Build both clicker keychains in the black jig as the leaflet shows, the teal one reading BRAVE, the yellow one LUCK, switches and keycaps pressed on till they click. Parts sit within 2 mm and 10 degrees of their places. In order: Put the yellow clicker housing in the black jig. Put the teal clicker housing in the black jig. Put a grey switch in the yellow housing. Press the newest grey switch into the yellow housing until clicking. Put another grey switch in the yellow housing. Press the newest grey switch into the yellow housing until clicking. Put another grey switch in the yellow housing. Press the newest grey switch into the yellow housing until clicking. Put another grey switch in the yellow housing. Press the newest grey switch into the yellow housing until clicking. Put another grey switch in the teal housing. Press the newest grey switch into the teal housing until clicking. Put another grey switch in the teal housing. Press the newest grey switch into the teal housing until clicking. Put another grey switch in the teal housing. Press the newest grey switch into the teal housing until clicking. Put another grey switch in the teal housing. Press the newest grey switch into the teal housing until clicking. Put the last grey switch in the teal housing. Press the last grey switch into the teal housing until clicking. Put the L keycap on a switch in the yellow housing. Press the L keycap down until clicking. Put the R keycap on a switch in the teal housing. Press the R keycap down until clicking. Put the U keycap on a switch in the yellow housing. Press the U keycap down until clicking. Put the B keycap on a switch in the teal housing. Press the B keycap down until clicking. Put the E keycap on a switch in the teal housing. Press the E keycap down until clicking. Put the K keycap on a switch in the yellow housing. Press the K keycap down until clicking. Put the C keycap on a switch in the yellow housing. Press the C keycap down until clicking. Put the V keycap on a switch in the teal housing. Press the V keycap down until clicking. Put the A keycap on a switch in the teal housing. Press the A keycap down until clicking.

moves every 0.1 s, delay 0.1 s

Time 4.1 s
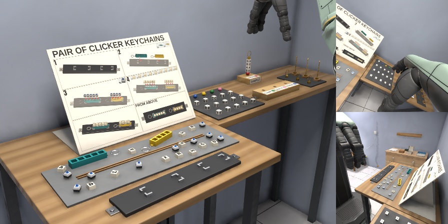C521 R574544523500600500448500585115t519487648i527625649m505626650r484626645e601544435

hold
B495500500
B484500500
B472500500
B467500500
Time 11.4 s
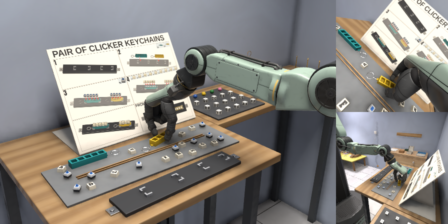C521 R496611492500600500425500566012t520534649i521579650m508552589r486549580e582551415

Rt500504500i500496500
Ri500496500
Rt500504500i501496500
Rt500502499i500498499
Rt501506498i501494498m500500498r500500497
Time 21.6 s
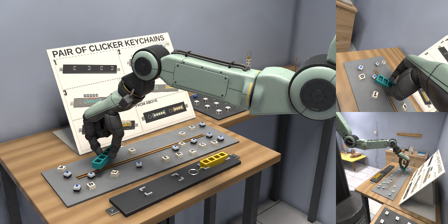C521 R465604452500600501404500529007t520537649i521573650m509554576r486551568e572549407

R523500486499470500500
R523500486499468500500
R525501485499467499500
R527500483499465499500
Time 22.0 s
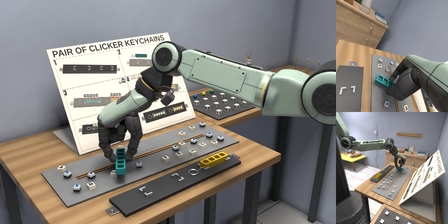C521 R474604446499600501401499489007t520537649i521573650m509554576r486551568e576551408

R529500482499462499500
R529500482499461499500
R528500483499462499500
R526502485499466499500
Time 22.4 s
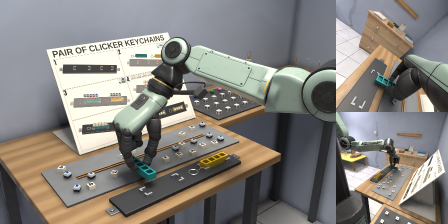C521 R488604438499600501426500433007t520537649i521573650m509554576r486551568e577550411

R522505486498470498500
R517506489499478498500
R511505494499486499500
R506504497499492499500
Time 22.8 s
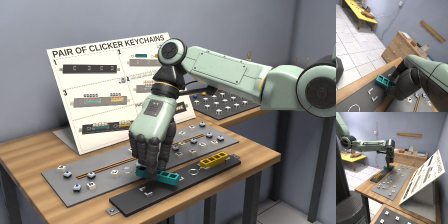C521 R496606433499600501456500410007t520537649i521573650m509554576r486551568e575549412

hold
hold
R500500500500500499500
hold
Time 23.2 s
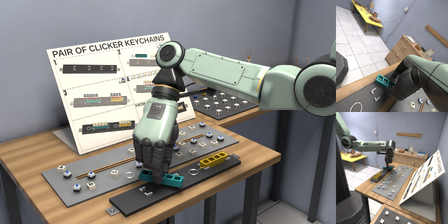C521 R497607432499600500462499407007t520537649i521573650m509554576r486551568e574549412

R500502499
R501505498501499499500
R501506498502499499500
R500506499
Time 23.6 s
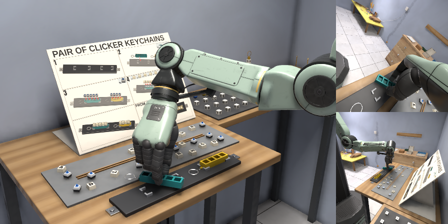C521 R498608432500600500463501407007t520537649i521573650m509554576r486551568e574549412

R500504500
R500502500
hold
hold
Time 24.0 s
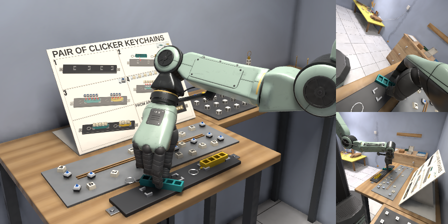C521 R498610431501600502463502407007t520537649i521573650m509554576r486551568e574549412

Rt501512497i501490497r500501500
Rt501505499i501495499
Rt500499500i501500500r500499500
Ri500501500r500499500
Rt500499500
Ri499501500
Rt500498500i500502500
Rt500494500i499506500m500500502r500500502
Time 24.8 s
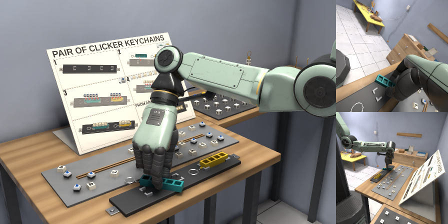C521 R498610431501600502463502407010t520535649i521575650m509554576r486550568e574549412

Ri499506500m500499506r500499506
Rt500497500m500499505r500499506
Rm499499508r500499507
Rr500499506
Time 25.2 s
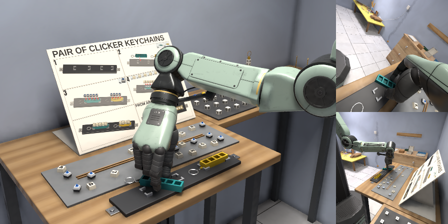C521 R498610431501600502463502407018t519530649i520582650m508552583r486549575e574549412

Rm500500506
R500498500500502500500m500500503r500500503
R500496500500505500500m500500503
R500493500500511500500
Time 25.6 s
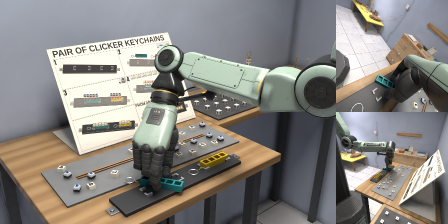C521 R498609431501600502460502409018t519530649i520582650m508552588r486549580e575549411

R500490500500516500500m500501501
R501490500500521500500
R501492500500526501500
R501495500500531501500
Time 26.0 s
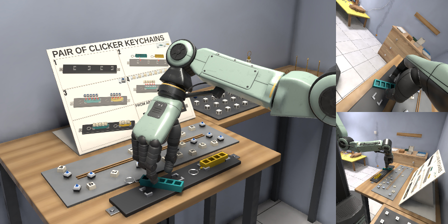C521 R498606431501600501437502422018t519530649i520582650m508552589r486549580e580552408

R500498500500535500500
R500500500500536500500
R501500500500536501500
R501501500501535501500
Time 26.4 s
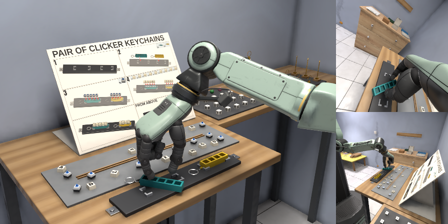C521 R498605431502600500406502465018t519530649i520582650m508553589r486549580e592557399

R500501500501532501500
R500500500501531501500
R500500500501530500500
R500501500501529500500
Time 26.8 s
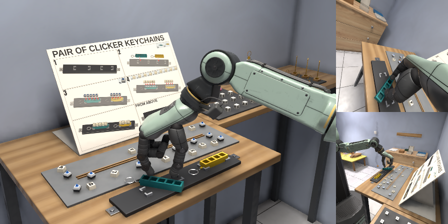C521 R498605432501600499401501514018t519530649i520582650m508553589r486549580e601559391

R500501500501528500500
R501500499500528500500
R500500500500529500500
R500500500501529500500
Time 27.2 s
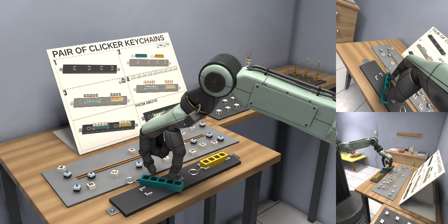C521 R498605431501600499417501555018t519530649i520582650m508553589r486549580e605560388

R500500500501528500500
R500501500500530500500
R500501499500532499500
R500500499500533499500
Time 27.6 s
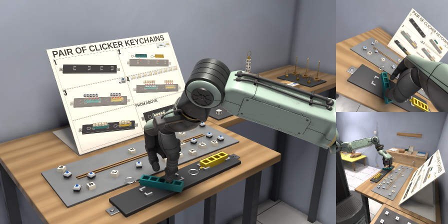C521 R498605432499600499450501586018t519530649i520582650m508553589r486549580e602559388

R499500500500535499500
R499500500500535499500
R500500500500533499500
R500500500500529499500
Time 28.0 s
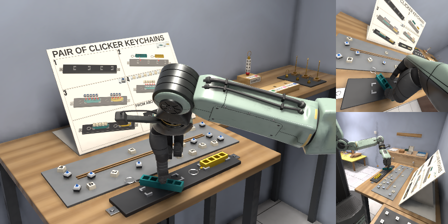C521 R498605432499600500500500600018t519530649i520582650m508553589r486549580e590557388

R500500499500524499500
R500500499500519498500
R500500500499513499500
R500500500499507499500
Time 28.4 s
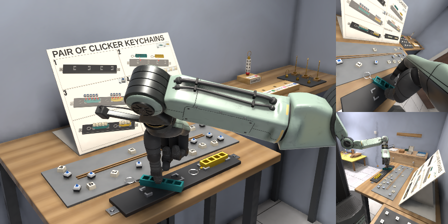C521 R498605431500600501533500594018t519530649i520582650m508553589r486549580e578554389

R501500500500503499500
hold
hold
hold
R500505500
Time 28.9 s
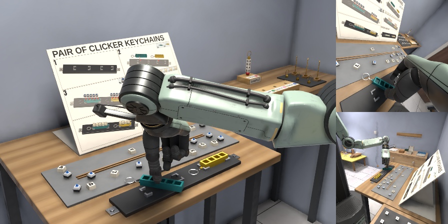C521 R498605431500600500538500593018t519530649i520582650m508553589r486549580e576553390

R499510500
R499511500
R500509500
R500506500
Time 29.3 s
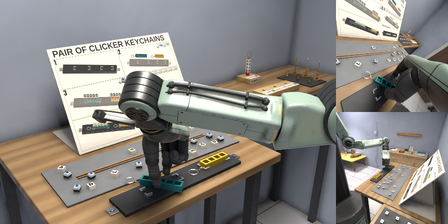C521 R498608431500600500538500593018t519530649i520582650m508553589r486549580e576553390

R500504500t500502500i500497500
Rt500506500i501494500
hold
Rt500505500i501494500
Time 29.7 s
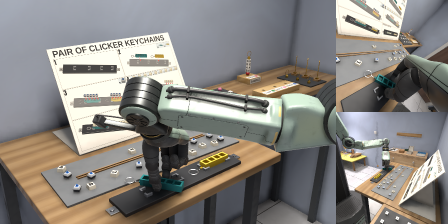C521 R498610431500600500538500593015t520532649i520579650m508553589r486549580e576553390

Rt500504500i500494500
Rt500504500i500494500
Rt500503499i500497499
Rt500508497i501493497m500500498r500500497
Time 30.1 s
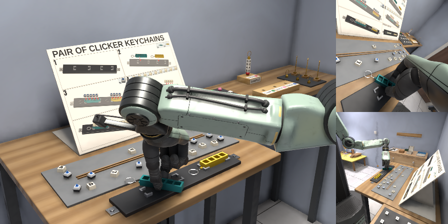C521 R498610431500600500538500593008t520536649i521574651m508553589r486549580e576553390

Rt501513496i502488496m500500496r500500496
Ri502488496
Ri502487496m500500496r500500497
R501498500m500500496r500500497
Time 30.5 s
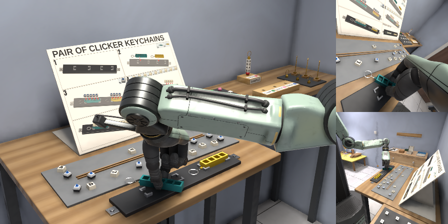C521 R498610431500600500538500593007t519537648i521573650m508553585r486549576e576553390

R500497500499499500500m500500496r500500497
R500495501498492501500t501513497m500500496r500501497
R500494501498483502500m500500496r500501497
R501493501497473502500
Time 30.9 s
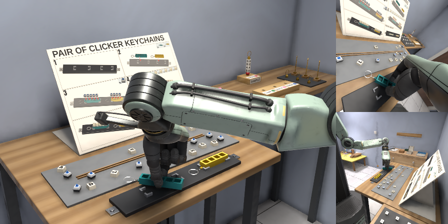C521 R498608432499600498529502596007t519537649i521573650m508553581r486549572e577554390

R501491501495465502500m500500497r500501497
R501493502494464502500
R500498502495465502500m500501497r500501498
R499501501495467502500
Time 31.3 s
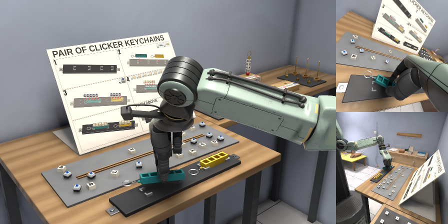C521 R498605432500600490479509597007t519537649i521573650m508553577r486551569e590557390

R499502501496473501500
R499503501497480500500
R499503501498489501500
hold
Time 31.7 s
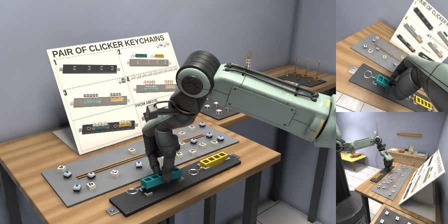C521 R498606432504599486445514582007t519538649i521573650m508554575r486551568e596558390

R501500500
hold
hold
R500503500500501500500
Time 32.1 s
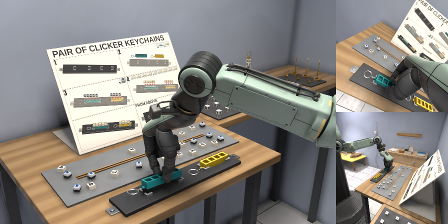C521 R498607432504599485444514582007t519538649i521573650m508554575r486551568e597559390

R500505500499501500500
R500504501
R501502502500500499500
R500502501503500497500
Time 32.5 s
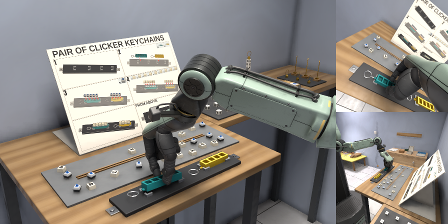C521 R498608432504599484445515582007t519538649i521573650m508554575r486551568e597559390

R499502499504500495500
R498501500504500497500
R499500501504500501500
R501501499507500505500
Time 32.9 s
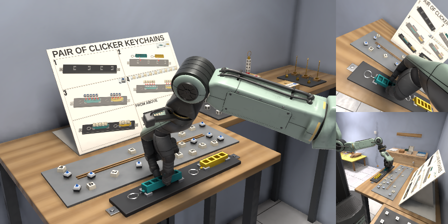C521 R498609433508599490446513583007t519537649i521573650m508554575r486551568e595558390

R503502497509500508500
R503502498506500506500
R501503499
hold
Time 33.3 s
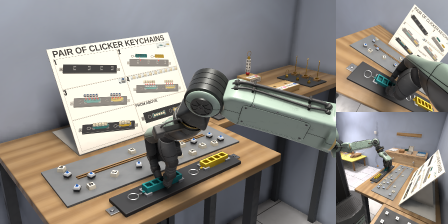C521 R498610432500600499445500583007t519537649i521573650m508554575r486551568e602559388

hold
hold
hold
hold
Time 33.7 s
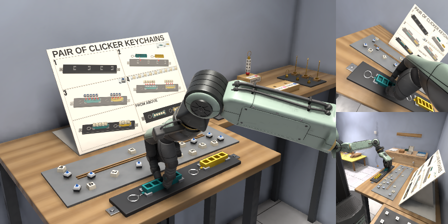C521 R498610432500600499445501584007t519537649i521573650m508554575r486551568e602559388

Rt501509498i501492498r500501499
Rt500503499i500498499r500500499
Rt500499500i500501500r500499500
Rr500499501
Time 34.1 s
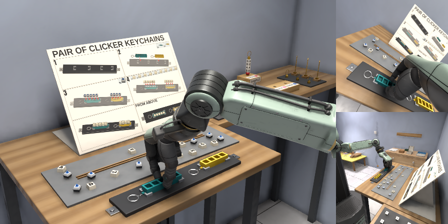C521 R498610432500600499445501584008t519537649i521574650m508554575r486551567e602559388

Rt500499500
Rt500499500i500501500
Rt500497500i499503500
Rt500494500i499507500m500500502r500499504
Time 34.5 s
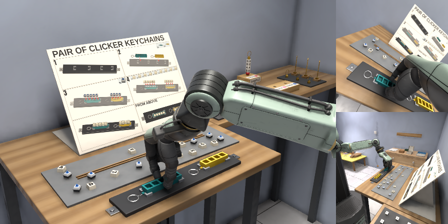C521 R498610432500600499445501584011t519534649i521576650m508554575r486551568e602559388

Rt500495500m500498509r500499506
Rt500498500m500499506r500498507
Rm500499509r500499506
Rr500499505
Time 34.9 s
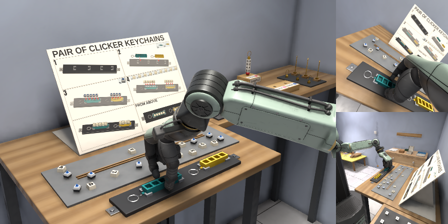C521 R498610432500600499445501584018t519530649i520582650m508552582r486549575e602559388

R500499500m499500506
R500497500r500500502
R501494501
R505492507
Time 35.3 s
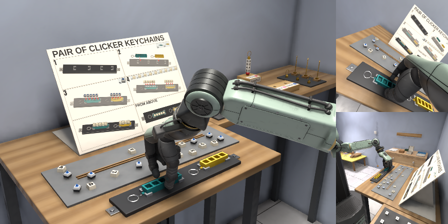C521 R498609432500600499445501583018t519530649i520582650m508552589r486548579e602559388

R510491515500501500500t500503500i500497500m500500501
R518493525500502500500t500502500
R525495535500502500500t501505499i501495499m500501500r500500499
R531498544500502500500t500502500i500498500m500501500r500500501
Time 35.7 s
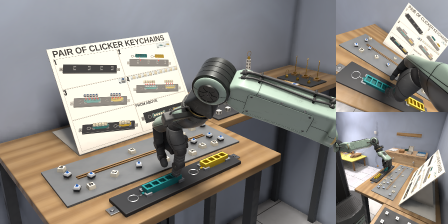C521 R504606441500600499447501585014t519532649i520580650m508552589r486548580e604559388

R535499550501502500500i500498500r500500501
R538500554501503499500t500505499i500494499m500500499r500500499
R539500555501503499500t500501500i500498500m500500501r500500499
R538500554501503500500t500503499i500497499m500499500
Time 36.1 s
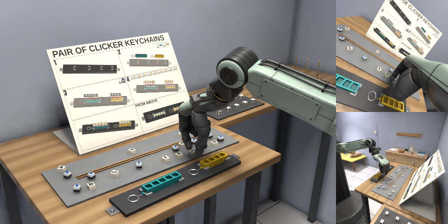C521 R520605463500600499449501586008t519537648i521575650m508553589r486548579e607560388

R536500551501503500500t500499501i500502501m500500501r500500501
R532500545501503499500
R526500538
R518502527501502499500
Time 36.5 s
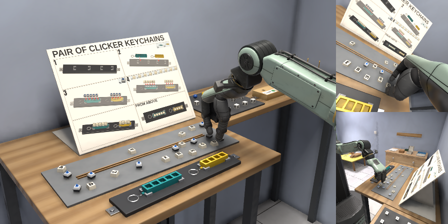C521 R535605485500600499453501588010t519536649i521577651m508553589r486548580e606559393

R511502517
R505502507
R501501502
R500500500
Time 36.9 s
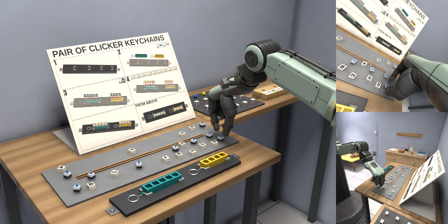C521 R539606491500600499454501589010t519536649i521577651m508553590r486548580e604559396

hold
R500501500
R500505500
R500509500
R500510500
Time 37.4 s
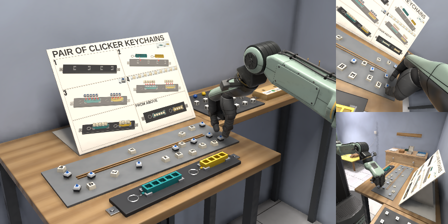C521 R539608491500600499454501589010t519536649i521577651m508553590r486548580e605559396

R500509500
R500506500
R500504499
hold
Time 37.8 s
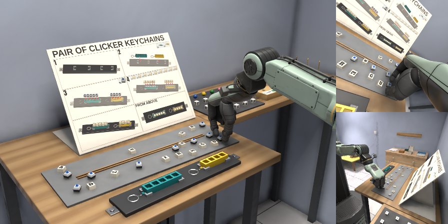C521 R539611491500600499454501589010t519536649i521577651m508553590r486548580e605559396

hold
Rt500504500i500496500
Rt500507500i500493500
Ri501493500
Rt500506499i501493499
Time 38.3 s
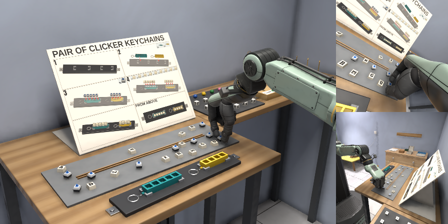C521 R539611491500600499454501589005t520539649i521574651m508553590r486548580e605559396

Rt500502499i500497499
Rt501506498i501494498m500500498r500500498
Rt501507498i501493498m500500496r500500496
R500499500
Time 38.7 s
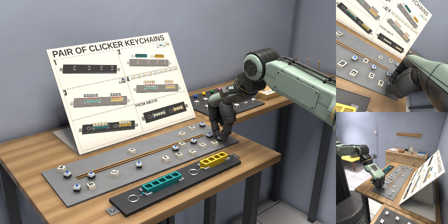C521 R539611491500600500454501589000t519542649i521570650m508553589r486548580e605559396

R500497500m500500496r500500496
R500494497501500500500m500500496r500500497
R499492490501499500500m500500496r500500497
R498490475501497501500m500500496r500501497
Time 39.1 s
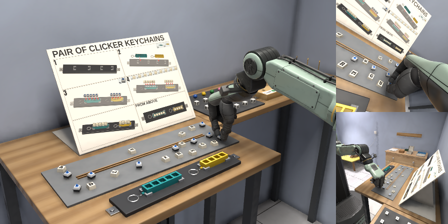C521 R539610491500600500454500589000t520543649i521569650m508553584r486548574e605559395

R496488461501496501500
R495490451501495501500m500500497r500501497
R495493450501494501500
R496498460501495500500
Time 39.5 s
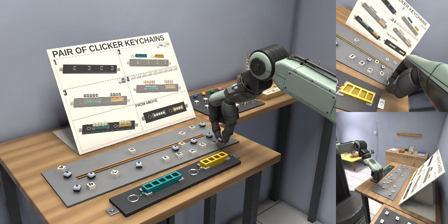C521 R537605472499600503448497585000t520543649i522569650m508553579r486550570e615560382

R497502473500497500500m500500499r500501499
R498503486
hold
hold
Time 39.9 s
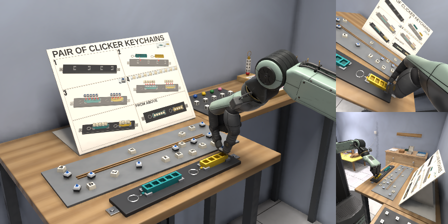C521 R536605463499600504445496583000t520543649i522569650m508553578r486550569e619559378

hold
R500502499500499500500
R499505498501499499500
R499506498
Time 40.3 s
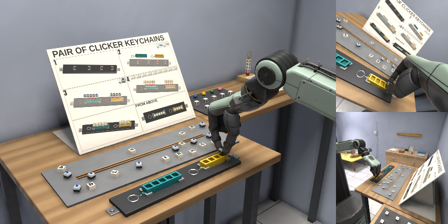C521 R536605462499600503444497583000t520543649i522569650m508553578r486551569e619559378

R500504500
R501503500
R500502500t501505499i501496499
R500501500t500502500i500498500
